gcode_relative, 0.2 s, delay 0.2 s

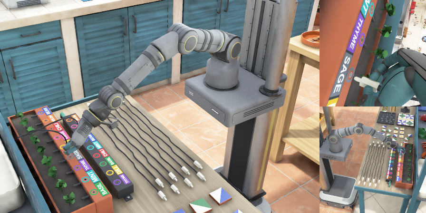R 749 78 111, 55 -47 -69, 64 77 -1, 4, tips 15 25 91, 16 46 92, 6 38 53. Base. Camera 954 982 841, -44 -72 -54, -85 52 0

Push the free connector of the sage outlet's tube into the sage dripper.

G91 G1 X0.0 Y0.2 Z-3.9 A0.1 B-0.2 C0.0 S0.0
